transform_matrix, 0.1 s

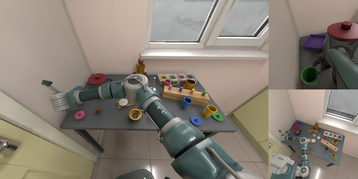R 606 266 86, 45 51 -74, 75 -66 0, 34, tips 15 13 125, 15 81 125, 7 44 74, -10 40 67, -21 39 59. Base. Head -13 44. Camera 134 -18 519, 70 -16 -70, -22 -97 0
matrix: 0.488 0.750 0.445 0.606 0.549 -0.661 0.511 0.266 0.678 -0.005 -0.735 0.086; gripper: 0.034; thumb: 0.015 0.013 0.125; index: 0.015 0.081 0.125; middle: 0.007 0.044 0.074; ring: -0.010 0.040 0.067; little: -0.021 0.039 0.059
base: 0.000 0.000 0.000
head: -0.226 0.769

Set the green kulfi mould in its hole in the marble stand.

matrix: 0.489 0.750 0.446 0.608 0.549 -0.662 0.511 0.269 0.679 -0.005 -0.735 0.082; gripper: 0.030; thumb: 0.015 0.016 0.125; index: 0.015 0.076 0.125; ring: -0.010 0.041 0.066; little: -0.021 0.039 0.060
